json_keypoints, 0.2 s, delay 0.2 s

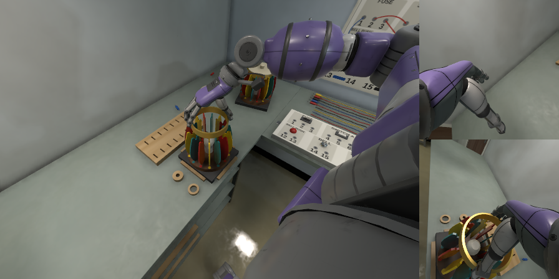R 403 -298 205, 0 0 -100, 51 86 0, 96, tips 15 -22 118, 22 113 121, 4 112 122, -13 108 121. L 448 271 412, 0 0 -100, -100 0 0, 96, tips 15 12 123, 21 -106 124, 4 -106 125, -13 -107 122. Base. Head -41 49. Camera 113 -51 558, 49 -42 -76, -65 -76 0
{"right": {"points": [402.4, -298.3, 324.5, 373.1, -348.2, 204.5, 432.7, -248.7, 204.6], "thumb": [15.3, -22.0, 118.0], "index": [21.6, 112.6, 120.8], "middle": [4.1, 112.4, 121.8], "ring": [-12.5, 108.5, 120.7]}, "left": {"points": [447.7, 270.7, 531.9, 389.8, 270.7, 411.9, 505.8, 270.6, 412.0], "thumb": [15.1, 12.0, 123.1], "index": [21.1, -105.7, 124.2], "middle": [4.0, -106.2, 125.3], "ring": [-12.5, -106.9, 121.5]}, "base": [0.0, 0.0, 0.000], "head": [-0.711, 0.863]}

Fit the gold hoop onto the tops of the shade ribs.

{"right": {"points": [404.9, -298.3, 304.5, 374.8, -347.5, 184.3, 434.4, -248.0, 184.6], "thumb": [13.3, -15.0, 120.0], "index": [19.5, 100.6, 124.8], "middle": [5.1, 108.3, 122.7], "ring": [-11.7, 105.4, 121.7]}, "base": [-0.1, -0.2, 0.000]}
